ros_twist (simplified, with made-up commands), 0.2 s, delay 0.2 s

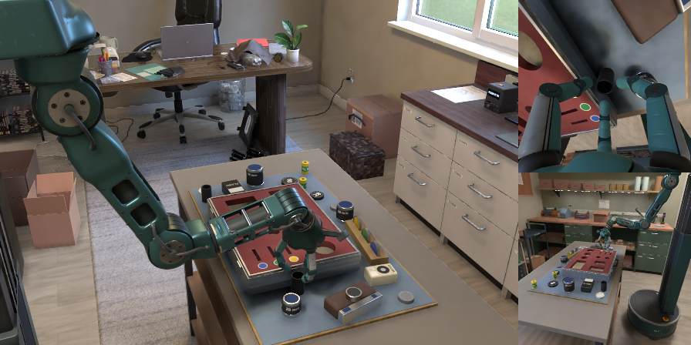R 545 61 85, 1 12 -99, -87 -48 -7, 42, tips 0 -30 153, 26 15 152, -25 15 152. Base. Camera 59 -884 885, 33 83 -45, 93 -38 -1

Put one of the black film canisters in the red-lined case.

twist: {linear: {x: -0.001, y: 0.000, z: -0.041}, angular: {x: 0.00, y: 0.00, z: 0.00}}
gripper: {position: 0.043}
thumb: {thumb_x: 0.000, thumb_y: 0.000, thumb_z: 0.000}
index: {index_x: 0.000, index_y: 0.000, index_z: 0.000}
middle: {middle_x: 0.000, middle_y: 0.000, middle_z: 0.000}
cmd_vel: {linear: {x: 0.000, y: 0.000}, angular: {z: 0.00}}
